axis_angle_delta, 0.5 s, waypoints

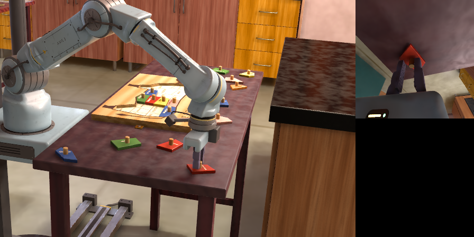R 658 -228 28, 0 0 -100, 13 99 0, 20. Base. Camera 849 -1406 575, -20 92 -35, 97 23 5

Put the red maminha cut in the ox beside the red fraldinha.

position: 0.0 0.0 0.0; gripper: 0.9
